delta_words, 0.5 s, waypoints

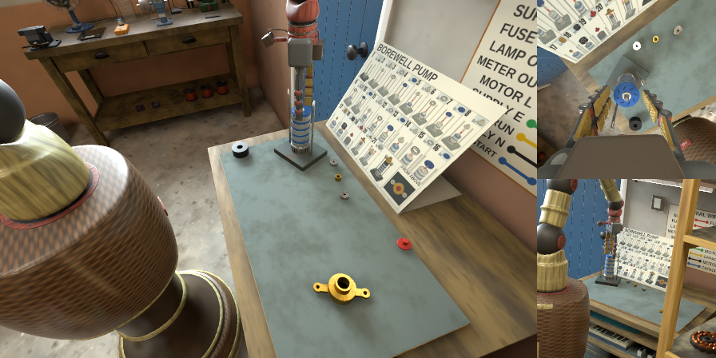R 61 372 629, 1 100 0, -25 0 -97, 65. Base. Camera 555, -5 72 69, 100 8 0

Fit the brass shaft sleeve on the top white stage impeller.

R right 6 up 27 near 8 ccw 1
